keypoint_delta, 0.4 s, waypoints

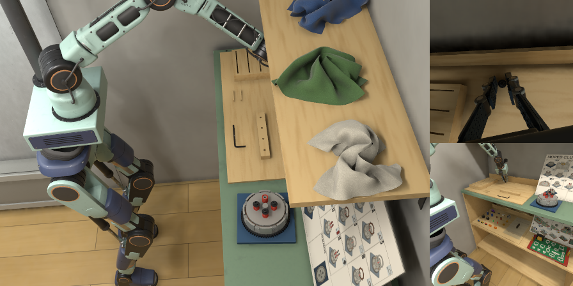R 228 1203 1203, 59 78 19, 29 1 -96, 21. Base. Camera 2109, -7 77 63, 100 9 0

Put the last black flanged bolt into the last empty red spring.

R500500500506500480494500520 B500500500
